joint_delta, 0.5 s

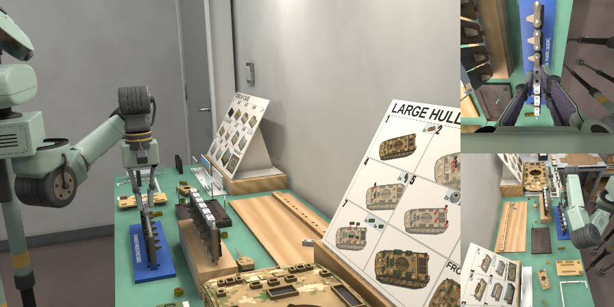R joints -54 105 54 139 52 100 -3, 457 -93 937, 0 0 -100, -100 1 0, 14. Torso joints 566. Base. Camera 412 -1143 1275, 24 95 -22, 96 -26 -6

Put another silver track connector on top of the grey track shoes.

R496485528522528485499486 B500500500
